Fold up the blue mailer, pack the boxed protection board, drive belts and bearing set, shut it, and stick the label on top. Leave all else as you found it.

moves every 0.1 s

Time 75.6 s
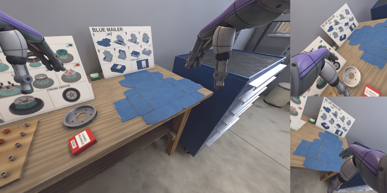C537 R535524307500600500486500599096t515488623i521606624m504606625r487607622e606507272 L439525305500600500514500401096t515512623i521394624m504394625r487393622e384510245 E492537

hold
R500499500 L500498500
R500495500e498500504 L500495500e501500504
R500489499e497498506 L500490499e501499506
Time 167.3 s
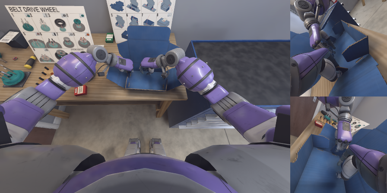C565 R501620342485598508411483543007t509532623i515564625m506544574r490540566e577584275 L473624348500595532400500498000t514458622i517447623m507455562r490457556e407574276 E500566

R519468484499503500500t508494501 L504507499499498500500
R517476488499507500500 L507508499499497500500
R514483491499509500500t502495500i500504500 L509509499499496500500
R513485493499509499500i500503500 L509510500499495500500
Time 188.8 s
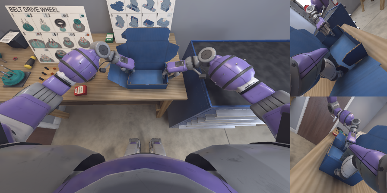C565 R531621334473596503404473509002t515536623i517558624m507546562r490543556e600570269 L475625348500598521400500499000t517460623i517447624m507454561r490457556e412574280 E500566

R498502501499500493500t504526488i504477489
R497504501498499486500t503524489i503478490
R497506501498499486500t503523490i503479490
R498510500499499490500t503522491i502479491
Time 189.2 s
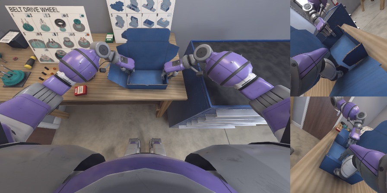C565 R531622335486599502401486509001t517536623i520558624m507546561r490543556e599568273 L475625348499598521400500499000t517460623i517447624m507454561r490457556e412574280 E500566

R499513499499499494500t500522491i496480491
R500518497499499496500i493482491
Ri494484493e497502502
R501518498
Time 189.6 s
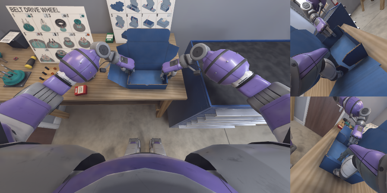C565 R530623336494600502401494508002t518535624i520557623m507546560r490543556e598567276 L475625349499598521400500499000t517460623i517447624m507454561r490457556e412574281 E500566

R502518499499500499500
hold
hold
hold
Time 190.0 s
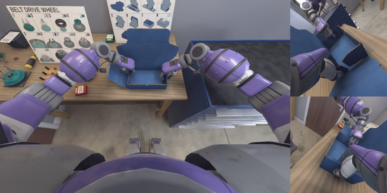C565 R530623336494600502401494508002t517534623i518557623m507546560r490543556e598567276 L475625349499598521400500499000t517460623i517447624m507454561r490457556e412574281 E500566

R501512500498500497500t500519493i500487495 L500501502
R501507500498501495500t500516494i500489496 L500500502t502489496i501507498
R500502501499501495500t500514496i500491497 Lt502490496i501506498
R499498501500501494500t500512496i500492497 L499499503
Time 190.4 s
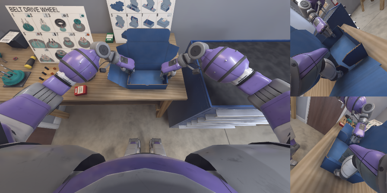C565 R531623335502600500400502509002t515535624i517558624m507545562r490543556e598566277 L475625348499598521400500499000t517460623i517447624m507454561r490457556e412574280 E500566

R498498501500500491500t501511497i500493498
R497499501499500488500 Li501505498
R496501500498500486500t502510497i501494498 L500500500t502491497
R496501500499500487500
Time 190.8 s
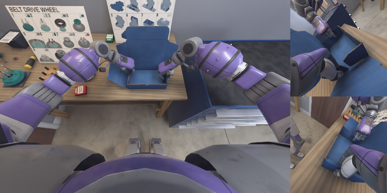C565 R530622335519598498402520509003t515533624i516558623m507545562r490543556e594564282 L475625349499598521400500499000t518460623i517447624m507455562r490457556e412574280 E500566

R498501500500500492500i501495498
Ri501496499
Rt502512496
hold
Rt502511496i500496499
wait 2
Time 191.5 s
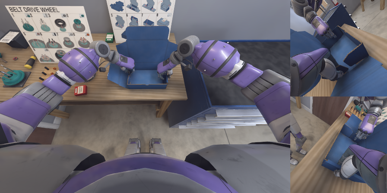C565 R530622335524597499403524509004t515533624i516558623m507545562r490543556e593564284 L475625349499598521400500499000t518460623i517447624m507455562r490457556e412574280 E500566

R500502500
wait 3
Rt504519493i502489496m500499502r500500501
Rt505529488i504479491
Rt505530486i504478490m500500501
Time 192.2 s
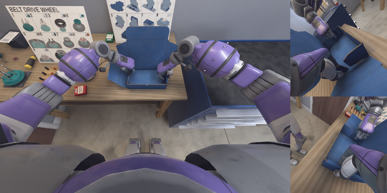C565 R530623335524597498403524509002t515534624i516557623m507545564r490543556e592564284 L475625349499598521400500499000t518460623i517447624m507455562r490457556e412574280 E500566

Rt505531486i504477490
R501500500500500506500i504479490m500501499r500500499
R502499499500500512500
R504500499501500514500
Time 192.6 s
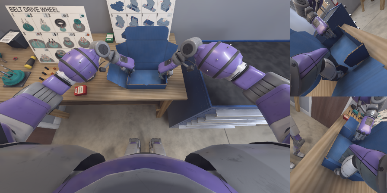C565 R530623335515599499401515509000t516537623i517556623m507546563r490543556e595565281 L475625349500598521400500499000t518460623i517447624m507455562r490457556e412574280 E500566

R504500500502500514500
R504500500501500514500 Lt501491497i501506498
R504500500501500515500
R505499500501500515500
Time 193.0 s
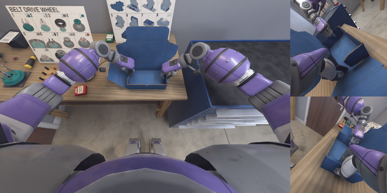C565 R531622335494600501401493509000t516537623i517556624m507547562r490543556e598567275 L475625349500598521400500499000t518460623i517447624m507455562r490457556e412574280 E500566

R504499500501500515500
R504500500501500516500
R503500500501501514500
R502500499500501509500i504477488
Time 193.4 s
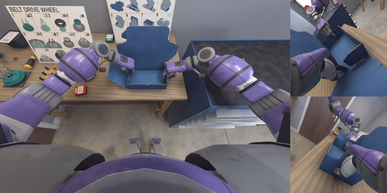C565 R531622335472596503404472508000t516538623i517556624m507547563r490543555e599570270 L475625349500598521400500499000t518460624i517447624m507455562r490457556e412574280 E500566

hold
R500499500
hold
hold
hold
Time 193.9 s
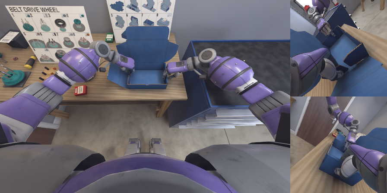C565 R531622335470595503405470509000t515538623i516557624m507547563r490543555e599571269 L475625349500598521400500499000t518460623i517447624m507455562r490457556e412574280 E500566

hold
R499501501499499493500t504524489i504478489
R497503501499499486500t504522490i504480490
R497505500499499486500t503520492i503481491e499490513
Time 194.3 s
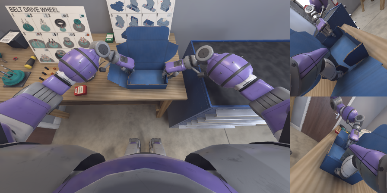C565 R531622335480598502402480508000t515538623i516557624m507546562r490543555e599569272 L475625349499598521400500499000t518460624i517447624m507455562r490457556e412574280 E500566

R497508500499499489500t503519492i503483492
R498513500499500491500t503518493
R499518499498500493500t503517494i503484493
R500518499t502518493i503485493
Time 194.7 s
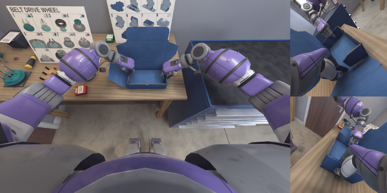C565 R531623336493600502401493507000t516538623i516556624m507546559r490543555e598567276 L475625349499598521400500499000t517460623i517447624m507455562r490457556e412574281 E500566

R500518499t502517493i503486494
hold
hold
Rt501517494
R501516499498500499500t501515495i501488495
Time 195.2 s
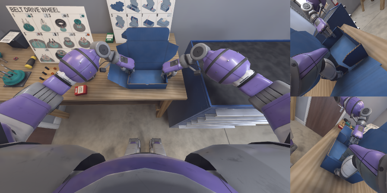C565 R531623336494600503400494507000t516537623i518556623m507545559r490543555e598567276 L475625349500598521400500499000t517460624i517447624m507455562r490457556e412574281 E500566

R500513499t501513496i500491496
R500508499t500509498i500494498m500500502
R500504499t500503499i500498499m500500501
R500497499t500499500i501500500
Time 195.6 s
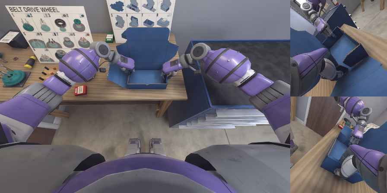C565 R531623335494600502400494507000t515537623i517557624m507546560r490543555e598566276 L475625348500598521400500499000t517460624i517447624m507455561r490457556e412574280 E500566

R499479499i501501500
R496462501500501500500i501499500
R486465504500506501500t501500500i501499500
R475478506499511502500t501497500i500501500m500500501r500500501 Lt501493498i501505498
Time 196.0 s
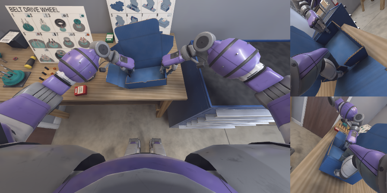C565 R528611336494600502401494511002t515535624i518558624m507545560r490543555e600563277 L475625349500598521400500499000t518460624i517447624m507455562r490457556e412574280 E500566

R467490509500514504500 Lt500498499i500502499
R464500510501515504500t500500499i500501500 L500501500t499500500i500499500
R468517509501513504500 L501501499t499500499i500498500
R476532509501511504500t500507498 L502497499t499497499
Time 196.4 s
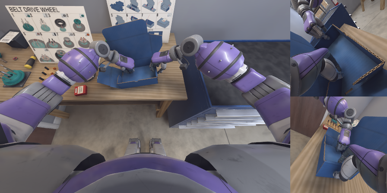C565 R513613340489599504406489533008t516530624i518559624m507546561r490543556e594567280 L475624348500598521400500499000t518463624i517445624m507455562r490457556e412574280 E500566

R484541507501508503500t500507498m500499501r500499501 L502485500497499500500t499498499
R490541505501506502500t499500500i498502500m500498506r500498504e487516496 L500472501495496499500t499504500i499495501m500500502r500502504
R495533503501504501500i498503501m500498506r500498505 L498470498494493498500t498511501i498488501m500502507r500501505
R500528500t500499501m500500504 L495472496494491497500t498505501i499494501m500501505r500501505e488489500
